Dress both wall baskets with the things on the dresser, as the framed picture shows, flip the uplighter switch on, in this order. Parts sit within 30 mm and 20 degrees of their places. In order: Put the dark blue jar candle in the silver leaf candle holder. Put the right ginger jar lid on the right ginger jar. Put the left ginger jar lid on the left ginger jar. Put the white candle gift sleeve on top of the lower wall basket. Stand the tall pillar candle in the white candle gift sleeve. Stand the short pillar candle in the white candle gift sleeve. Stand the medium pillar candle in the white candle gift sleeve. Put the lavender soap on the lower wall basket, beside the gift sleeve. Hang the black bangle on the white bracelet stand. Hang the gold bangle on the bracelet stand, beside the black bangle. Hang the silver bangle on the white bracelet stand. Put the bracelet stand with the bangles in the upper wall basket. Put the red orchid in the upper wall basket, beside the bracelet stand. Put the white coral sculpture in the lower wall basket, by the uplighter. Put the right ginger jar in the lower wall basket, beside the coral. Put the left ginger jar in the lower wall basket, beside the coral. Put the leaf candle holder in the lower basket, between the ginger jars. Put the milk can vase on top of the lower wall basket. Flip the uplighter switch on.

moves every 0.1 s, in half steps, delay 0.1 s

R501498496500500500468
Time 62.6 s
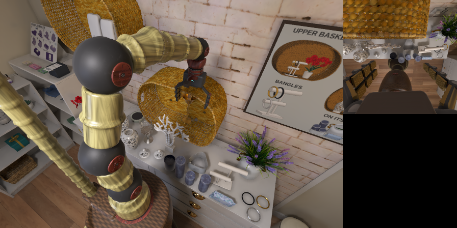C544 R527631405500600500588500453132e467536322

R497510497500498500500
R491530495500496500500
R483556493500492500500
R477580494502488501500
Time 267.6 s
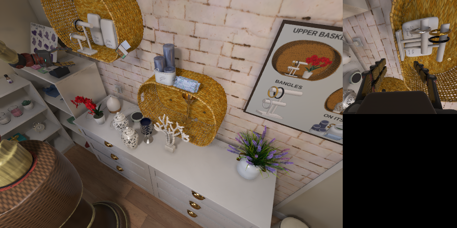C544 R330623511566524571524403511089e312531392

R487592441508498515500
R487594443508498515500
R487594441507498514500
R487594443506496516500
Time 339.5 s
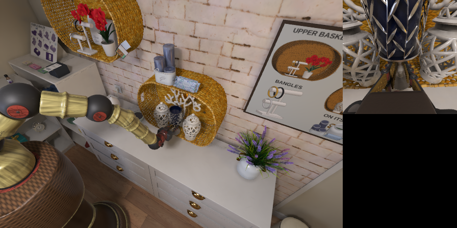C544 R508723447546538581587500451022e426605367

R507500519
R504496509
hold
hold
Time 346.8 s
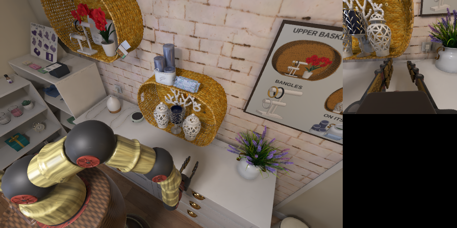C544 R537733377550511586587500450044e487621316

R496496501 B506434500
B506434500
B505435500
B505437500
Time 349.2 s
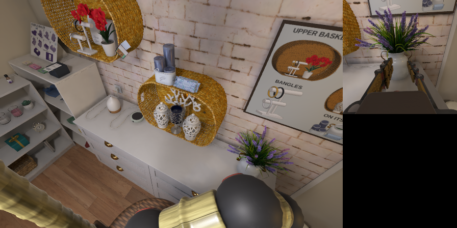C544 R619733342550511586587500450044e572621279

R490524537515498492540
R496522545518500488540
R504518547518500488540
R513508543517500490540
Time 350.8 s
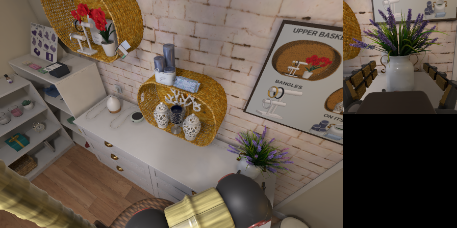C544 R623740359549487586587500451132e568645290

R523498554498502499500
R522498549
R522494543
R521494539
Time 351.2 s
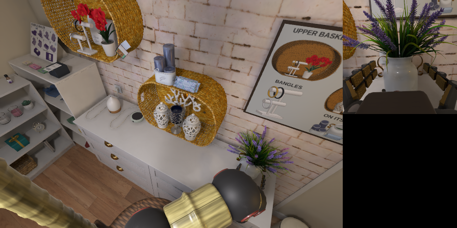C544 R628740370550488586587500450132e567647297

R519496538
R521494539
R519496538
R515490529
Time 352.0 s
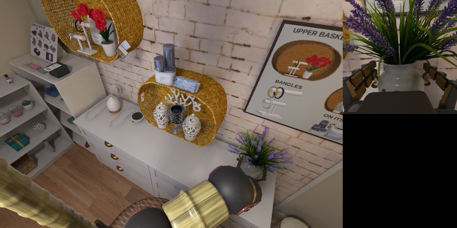C544 R635739381550488586587500450132e566649303

hold
R498494499500500500460
R498496499500500500460
R496496499500500500460
R496496499
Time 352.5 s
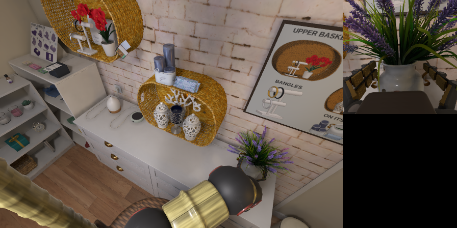C544 R635738381550488586587500450132e566649303

R496494499500500500461
hold
hold
R498496499
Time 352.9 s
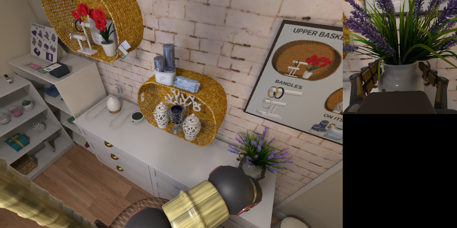C544 R635738381550488586587500450107e566648303

hold
hold
hold
hold
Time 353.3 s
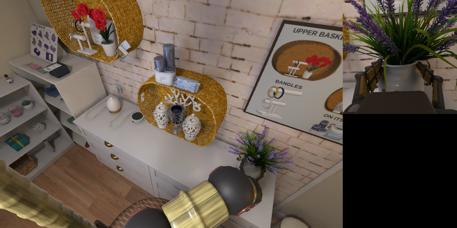C544 R635738381550488586587501450100e566649303

hold
hold
R491476494
R487452486
R484418483
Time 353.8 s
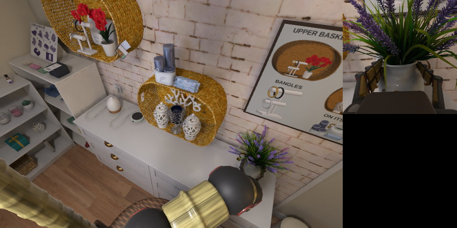C544 R634738381550489586587501450100e567647303

R476398487
R470386504
R465384522505498497500
R462386533
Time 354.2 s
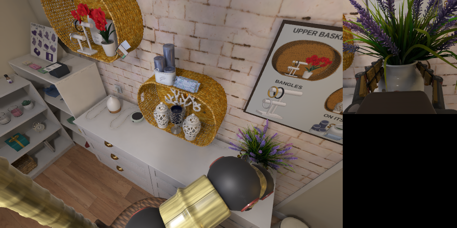C544 R630721379550490586586500450100e568627304

R462388535
R463386536
R462384533
R461386531
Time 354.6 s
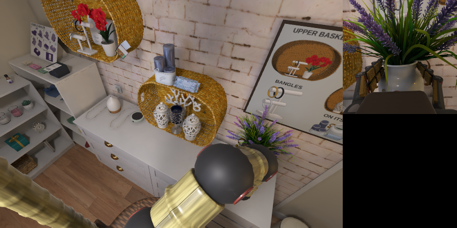C544 R623699385550490586586500450100e563605309

R463384531
R462386533502498499500
R462386535
R462386535
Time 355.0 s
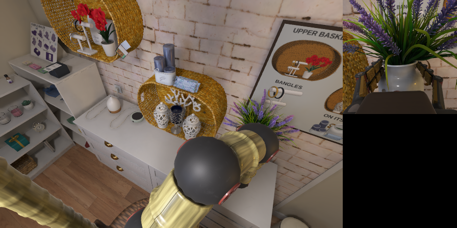C544 R615678392550490586587500450100e555584312

R462388533503498497500
R461388531
R461390531502496499500
R461388531
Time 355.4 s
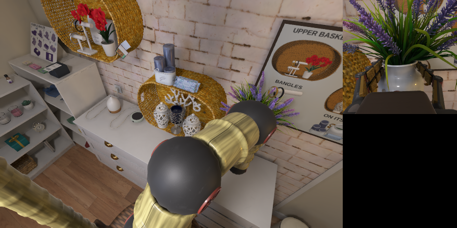C544 R608656399549489586587500451100e545565312

R463388531
R463390531
R463390531
R460392535e452436493
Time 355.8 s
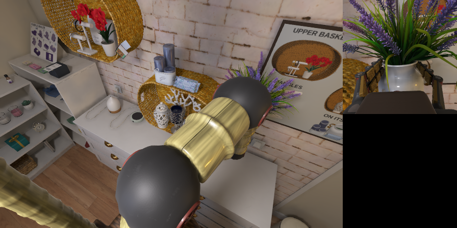C544 R600634405548489587587501452100e533548309

R457396538
R451402543
R445412549502498499500
R439418556
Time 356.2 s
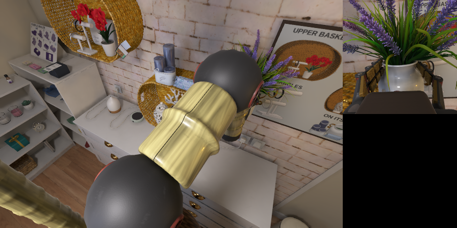C544 R591614413548489587587500451100e521534306

R438422562
R433436565
R430440568502500501500
R426450567
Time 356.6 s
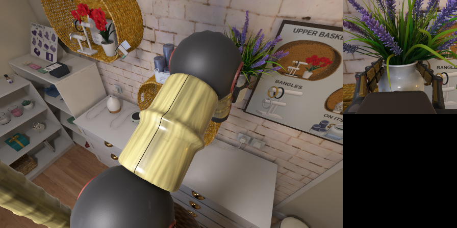C544 R579599427548488587588500452100e511527305

R427458563502500501500
R430472554
R434478546502500499500
R438488539
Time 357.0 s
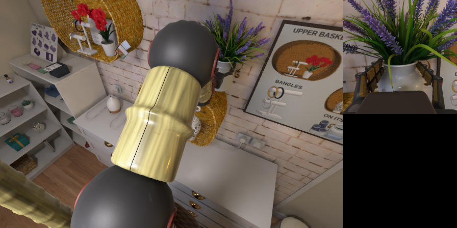C544 R563592441549488586587501451100e504525309

R439494535
R441492534
R442496532
R444498530
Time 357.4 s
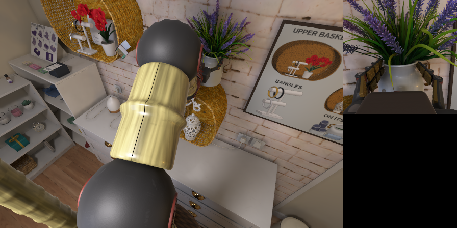C544 R550591449549488586587501450100e499527313

R444498530
R444504530
R447508527
R457510522
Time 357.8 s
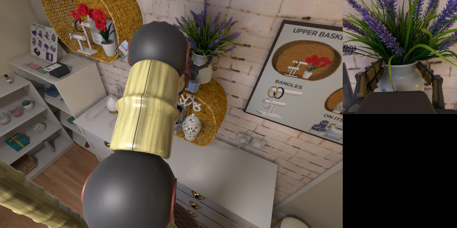C544 R538592457549488586587501450100e494529318

R467508516
R482502505500498500500
hold
hold
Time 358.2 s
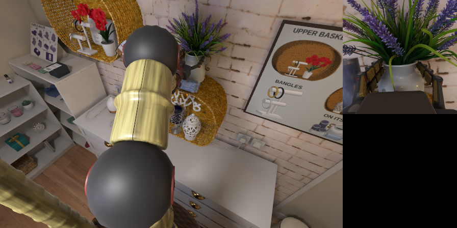C544 R530595461549488586587501451100e491531322

hold
hold
hold
R501496498
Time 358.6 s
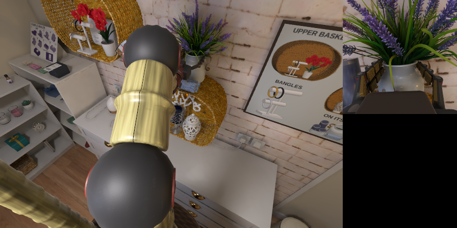C544 R530595460549488587587501451100e491531322

R503496495
hold
hold
hold
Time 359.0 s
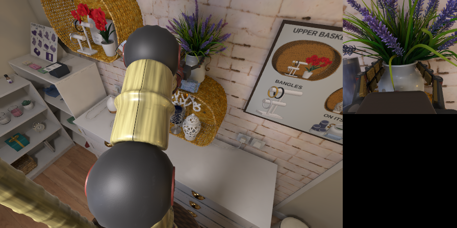C544 R531595461549488587587501451100e491531322

R501494496
R501496498
R501502496
R501506496
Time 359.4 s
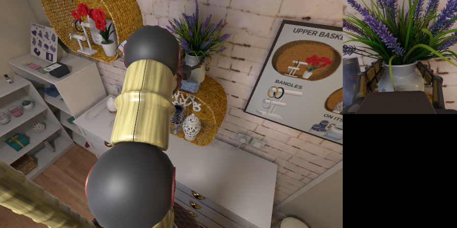C544 R531596461549488587587501451100e491531322

R502508494
R502504494
R502502494
R501500496
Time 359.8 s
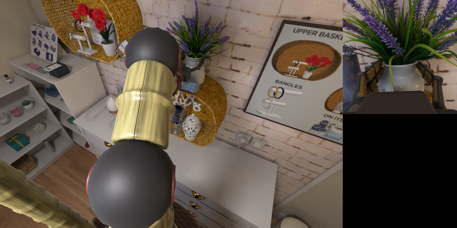C544 R531598461549488587587501451100e491532323

R501502496
R501502496
R501494496
hold
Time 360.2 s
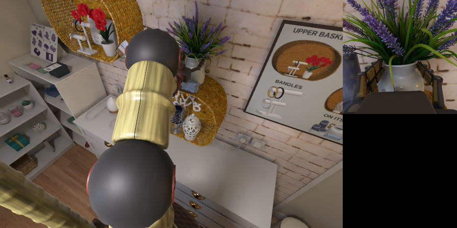C544 R531598460549488587587501451100e492533324

hold
hold
hold
hold
R501496496500500500518
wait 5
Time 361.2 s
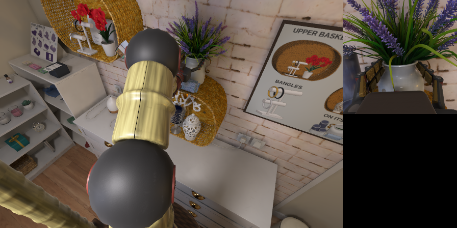C544 R531598461549488586587501451103e492533324

hold
hold
hold
hold
hold
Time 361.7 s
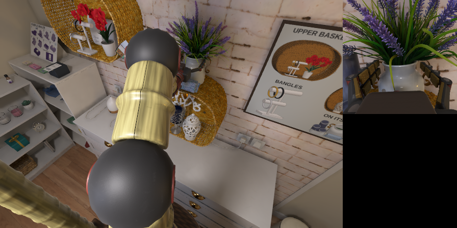C544 R531598461549488587587501451118e492533324

hold
R502496494
R502496492
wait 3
R493498481
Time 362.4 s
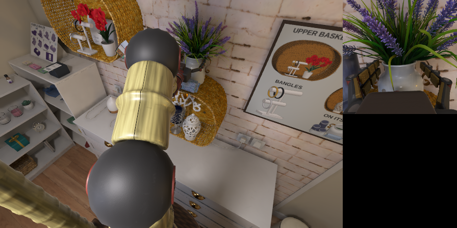C544 R531598460549488587587501451118e492533324

R482500466
R474502450
R471502445
R470504442
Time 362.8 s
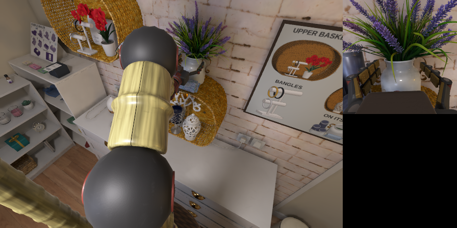C544 R527599453549488587587501451118e490531320

R470504444
R471506447
R473506445
R477510438500502500500
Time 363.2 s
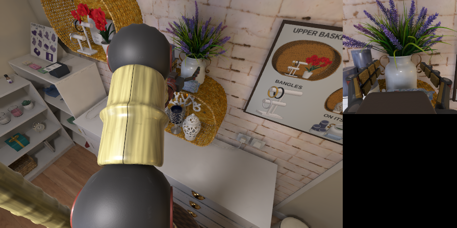C544 R520601442548488587587501451118e487528314

R483512431500502500460
R496518429500504500460
R515528429498508501460
R539540432496508501500
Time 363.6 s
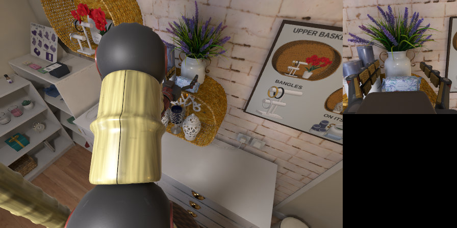C544 R518605429550489586586500450115e486526308

R561548434493508502460
R578556434493508502460
R583552438493510502460
R585554440493512502460
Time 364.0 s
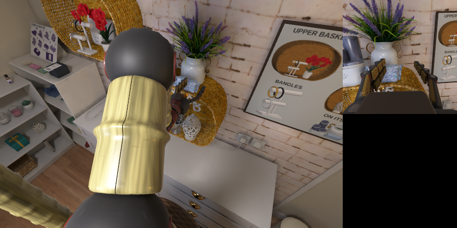C544 R531616416555494584584499445082e489527306

R584554442493512502460
R584558444493512502460
R584560448493512504460
R585564453493512504460
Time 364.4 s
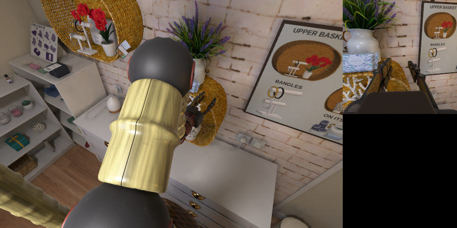C544 R548628405561499579579498439046e496531308

R586566459495512505460
R584568465495510505500
R583572469495510505500
R583574475495510505500
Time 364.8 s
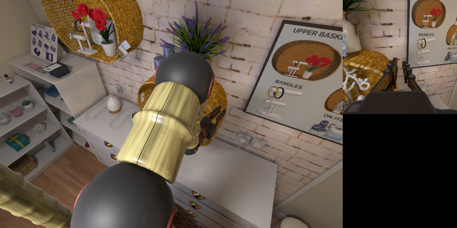C544 R566642397566504575575497434010e506539313

R582576481495508505500
R580578488495506505500
R579580492494506507500
R577582498494506507500
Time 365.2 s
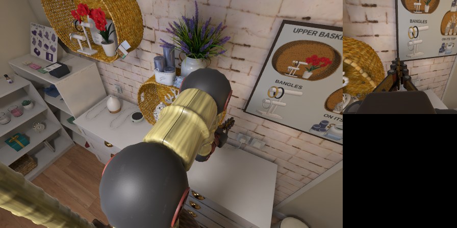C544 R583659395570509571571497430000e518550319

R574580503495504505500
R573582505497504505500
R575582508497504505500
R575582508497502505500
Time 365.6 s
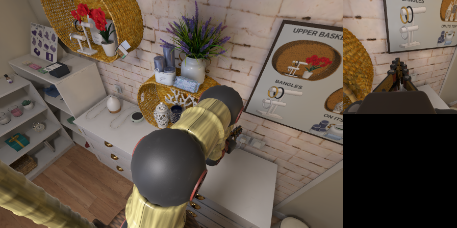C544 R599677396572513568569498428000e530565324

R573582507495502505500
R573582507496502507500
R572582509496502507500
R575582508497502505500
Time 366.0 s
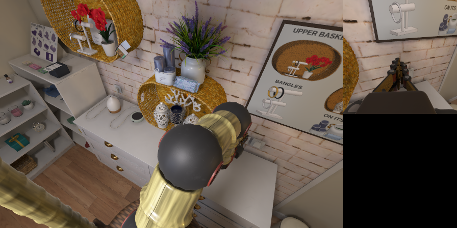C544 R614695398572518567568498427000e542581326

R572582509497502505500
R572582509496500507500
R570580511496500507500
R568576510497500505500
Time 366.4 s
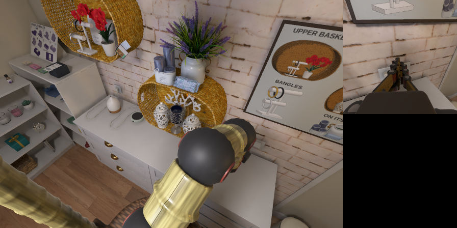C544 R630713400572522566567499426000e551598327

R560568508497502505500
R544550506
R528530505497500503500
R512512503
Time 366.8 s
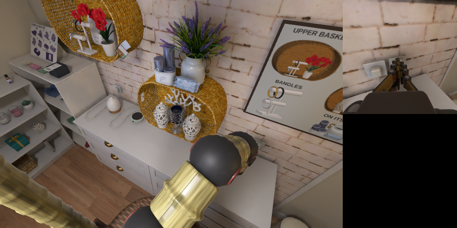C544 R642727401572525565567500426000e558613326

hold
hold
hold
hold
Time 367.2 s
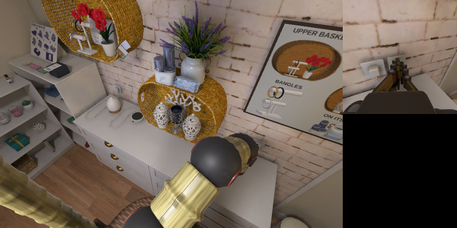C544 R643728402572526565567500426000e559615325

hold
R498496501
R495494505
hold
hold
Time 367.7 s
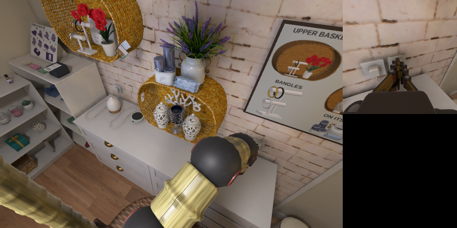C544 R643728402572526565567500426000e558615326

hold
R501514502
R509532506
R513554512
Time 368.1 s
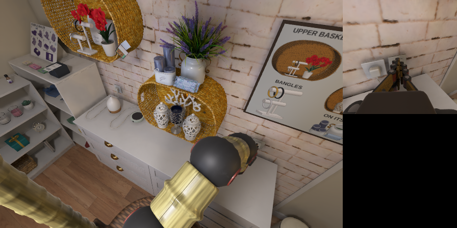C544 R643729403572526565567500426000e558616326

R517560515
R515562514
R515552514
R515538514
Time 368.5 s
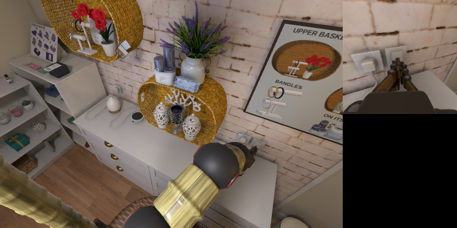C544 R647742406572526565567500426000e559631326

R517528515
R517518515
R515512514
R506504508
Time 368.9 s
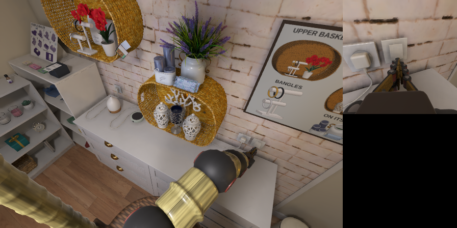C544 R651750409572526565567500426000e558643326

R499498502
hold
hold
hold
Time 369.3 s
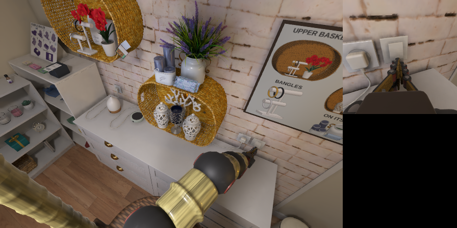C544 R652751411572526565567500426000e558645326

hold
R497496497
hold
hold
hold
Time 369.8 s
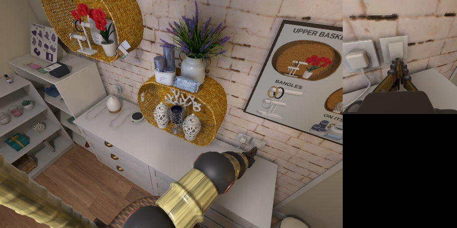C544 R652751410572526565567500426000e558645326

R499494502
R501494504
R502494507
R504494509
R504494509
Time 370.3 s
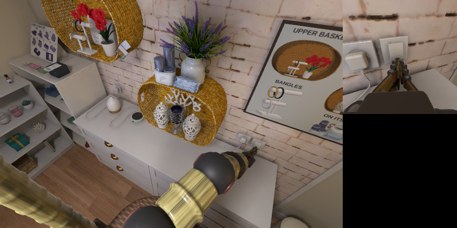C544 R653751411572526565567500426000e558645326

R502494509
R504494509
R505494512
R507494514
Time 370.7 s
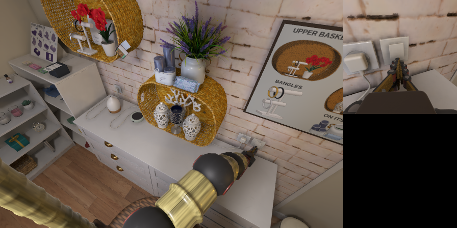C544 R653751412572526565567500426000e558647326

R508494517
R508494515
R508494515500498500500
hold
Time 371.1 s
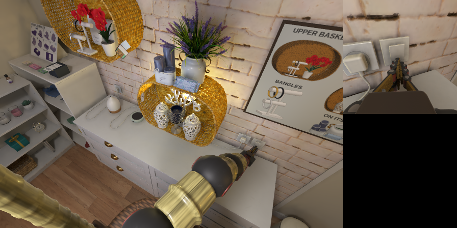C544 R654751413572526564567500425000e558649326

hold
R493488502
R478482488
R460474471
